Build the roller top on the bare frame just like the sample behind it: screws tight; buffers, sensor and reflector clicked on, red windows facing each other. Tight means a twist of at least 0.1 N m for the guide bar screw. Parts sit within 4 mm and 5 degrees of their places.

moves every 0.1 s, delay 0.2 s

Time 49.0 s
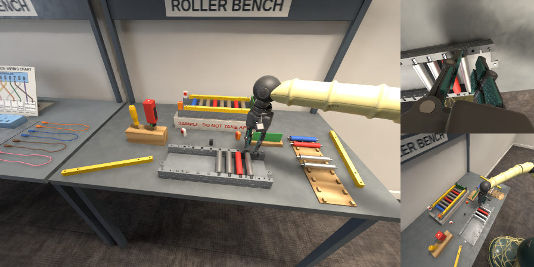C537 R561609382500600499581500441028e652543305

R556500518500528499500e516507482
R556500517500528499500
R555501517500528499500
R555500517500527499500
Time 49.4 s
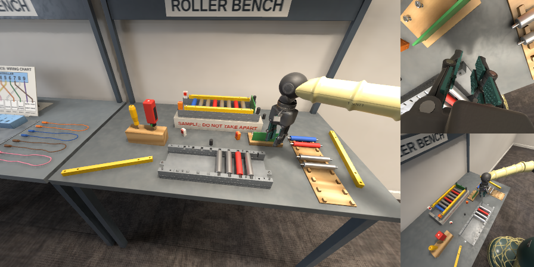C537 R585609390500600500550500413028e660544296

R556501518500527499500
R556502518501526499500
R552504516501520499500
R545507514500512499500
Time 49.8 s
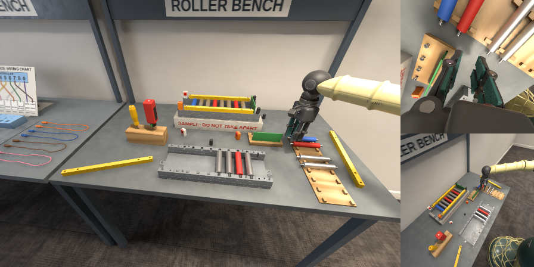C537 R610610397499600499510499401028e665546291

R529511510500505499500
R514513505
R505509502501500499500
hold
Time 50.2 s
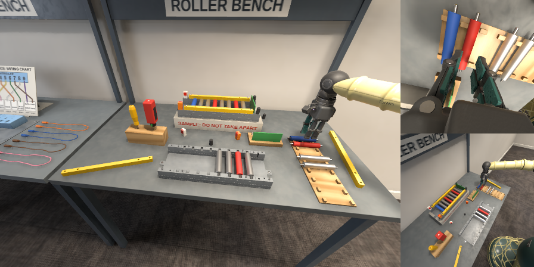C537 R629613403499600499489499401028e666548290

hold
hold
R500508499500500500506
R502518499
